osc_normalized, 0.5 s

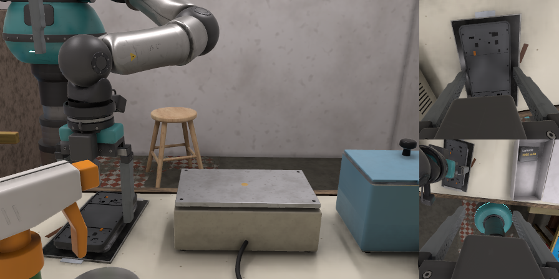R 393 77 269, 0 0 -100, 0 -100 0, 80. L 457 209 27, 0 0 -100, -15 -99 0, 80. Camera 989 369 323, -95 1 -32, 1 100 1

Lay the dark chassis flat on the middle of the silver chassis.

[0.000, 0.000, 0.000, 0.000, 0.000, 0.000, -1.00, -0.001, 0.047, 0.309, 0.000, 0.000, 0.000, -1.00]
